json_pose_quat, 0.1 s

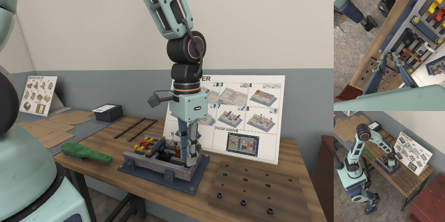R 378 -74 80, -1 0 -100, 42 91 0, 22. Base. Camera 53 -311 360, 68 64 -34, 67 -74 -6
{"arm": {"position": [0.378, -0.074, 0.080], "rotation": [0.003, -0.217, -0.976, 0.000], "gripper": 0.022}, "base": [0.000, 0.000, 0.000]}

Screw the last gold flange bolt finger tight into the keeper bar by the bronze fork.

{"arm": {"position": [0.377, -0.074, 0.080], "rotation": [0.003, 0.033, -0.999, 0.001]}}
